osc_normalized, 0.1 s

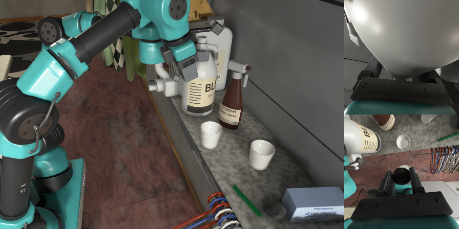R 571 -136 303, 32 12 -94, 14 -99 -8, 37. L 692 104 257, 100 0 -7, 0 100 1, 80. Camera 400 -736 609, 17 79 -59, 98 -21 1

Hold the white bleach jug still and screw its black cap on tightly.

[-0.018, 0.121, 0.029, -0.017, -0.013, 0.060, 0.30, -0.035, -0.014, 0.008, 0.014, -0.033, 0.000, -0.64]
